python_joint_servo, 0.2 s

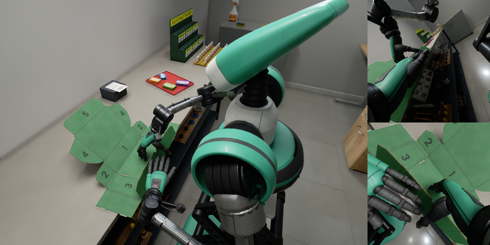R joints 57 29 -69 118 45 -94 57, 365 2 887, -31 -10 -95, 89 33 -32, 96, tips 15 -12 123, 21 102 126, 3 119 122, -12 107 121, -28 104 102. L joints -25 19 2 129 79 -68 -72, 290 86 840, 17 -47 -87, -25 83 -50, 30, tips 56 -104 74, 27 -144 97, 4 -153 102, -18 -145 98, -42 -126 80. Torso joints 274. Base. Camera 27 545 1594, 28 -72 -63, -92 -39 3
right.servo_j([0.994, 0.508, -1.209, 2.067, 0.790, -1.641, 0.987])
right.gripper.move(0.096)
right.move_thumb(0.015, -0.012, 0.123)
right.move_index(0.021, 0.102, 0.126)
right.move_middle(0.003, 0.119, 0.122)
right.move_ring(-0.012, 0.107, 0.121)
right.move_little(-0.028, 0.104, 0.102)
left.servo_j([-0.440, 0.333, 0.043, 2.254, 1.381, -1.178, -1.262])
left.gripper.move(0.030)
left.move_thumb(0.056, -0.104, 0.074)
left.move_index(0.027, -0.144, 0.097)
left.move_middle(0.004, -0.153, 0.102)
left.move_ring(-0.018, -0.145, 0.098)
left.move_little(-0.042, -0.126, 0.080)
torso.move(0.274)
base.move(0.000, 0.000, 0.000)

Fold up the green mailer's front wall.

right.servo_j([0.989, 0.496, -1.210, 2.020, 0.829, -1.643, 0.964])
right.move_thumb(0.016, -0.012, 0.123)
right.move_index(0.021, 0.107, 0.124)
right.move_middle(0.005, 0.116, 0.125)
left.servo_j([-0.429, 0.336, 0.038, 2.245, 1.374, -1.183, -1.244])
left.move_middle(0.004, -0.154, 0.102)
left.move_ring(-0.018, -0.144, 0.098)
left.move_little(-0.043, -0.123, 0.084)
